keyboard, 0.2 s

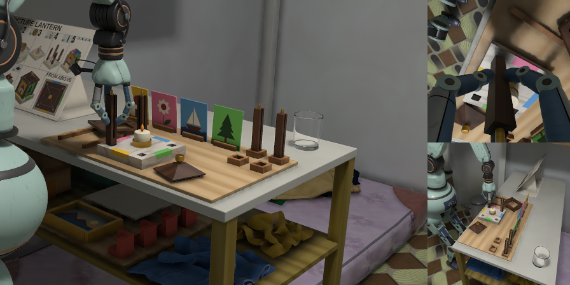R -233 414 1454, 0 100 2, 64 -2 76, 17, tips 0 -15 146, 15 8 146, -15 8 146. Base. Camera 1298, 1 30 95, 100 -4 0

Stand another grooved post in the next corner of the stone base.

> f4 x15
